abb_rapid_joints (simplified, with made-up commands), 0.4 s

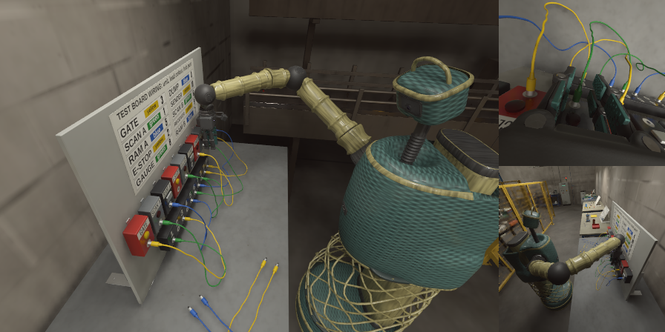R joints 128 37 59 86 -58 -89 42, 800 -222 250, -4 0 -100, 2 100 0, 33. Torso joints 486. Base. Camera 539 746 831, 6 -81 -58, -100 -10 2
MoveAbsJ [128.4,36.7,58.9,86.3,-58.2,-88.8,41.6], v10, fine, tool0;
g_MoveTo 33.1;
Set_torso [486.4];
Set_base [0.0,0.0,0.0];

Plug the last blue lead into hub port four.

MoveAbsJ [130.4,33.4,60.7,89.5,-55.4,-88.3,48.1], v200, fine, tool0;
Set_torso [485.6];
Set_base [0.1,0.1,0.0];
